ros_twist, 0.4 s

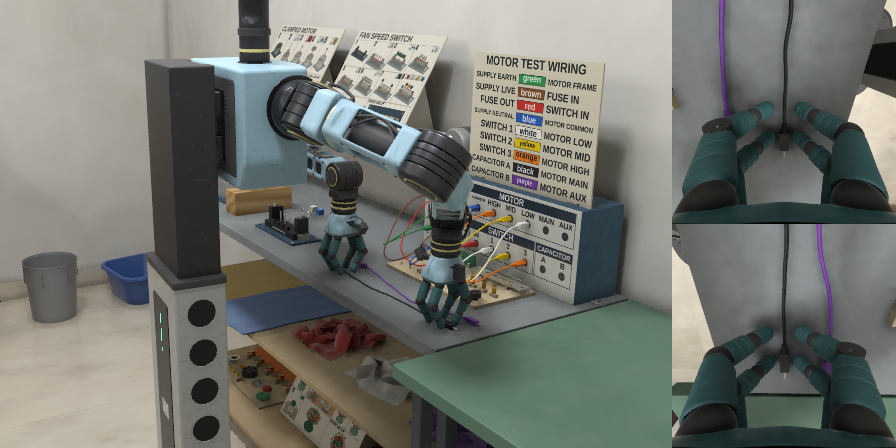R 333 -285 816, -1 0 -100, 100 9 -1, 20, tips 18 -18 131, 19 18 131, -19 18 131, -19 -18 131. L 298 82 817, 0 0 -100, -100 -9 0, 20, tips 19 18 131, 19 -18 131, -19 -18 131, -19 18 131. Base. Camera -540 -1528 1437, 44 86 -27, 89 -45 1

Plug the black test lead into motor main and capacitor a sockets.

right_twist: {linear: {x: 0.002, y: 0.000, z: -0.002}, angular: {x: 0.00, y: 0.00, z: 0.00}}
right_gripper: {position: 0.017}
right_thumb: {thumb_x: 0.000, thumb_y: 0.006, thumb_z: 0.000}
right_index: {index_x: 0.000, index_y: -0.008, index_z: -0.001}
right_middle: {middle_x: 0.000, middle_y: -0.007, middle_z: 0.000}
right_ring: {ring_x: 0.000, ring_y: 0.008, ring_z: 0.000}
left_twist: {linear: {x: 0.000, y: 0.001, z: -0.001}, angular: {x: 0.00, y: 0.00, z: 0.00}}
left_gripper: {position: 0.018}
left_thumb: {thumb_x: 0.000, thumb_y: -0.007, thumb_z: 0.000}
left_index: {index_x: 0.000, index_y: 0.006, index_z: 0.000}
left_middle: {middle_x: 0.000, middle_y: 0.007, middle_z: 0.001}
left_ring: {ring_x: 0.000, ring_y: -0.008, ring_z: 0.000}
cmd_vel: {linear: {x: 0.000, y: 0.000}, angular: {z: 0.000}}
